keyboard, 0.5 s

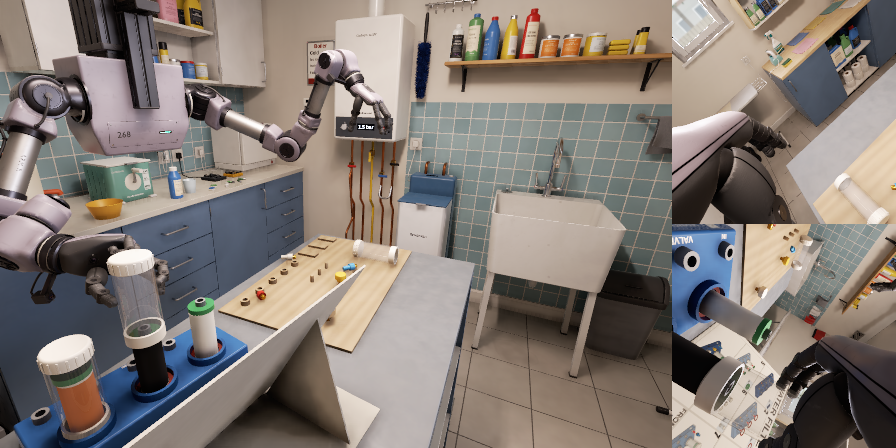R -306 279 468, 73 20 -65, 66 3 75, 51, tips 15 12 124, 23 78 126, 5 78 125, -12 43 56, -28 41 51. L 98 73 1109, 0 100 0, -82 0 57, 96, tips 15 12 123, 26 -105 124, 5 -106 125, -16 -106 122, -40 -102 103. Base. Camera 496, 0 33 94, 100 -1 0

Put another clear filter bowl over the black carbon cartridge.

R> f39 s2 x15 thumb -1 0 -1
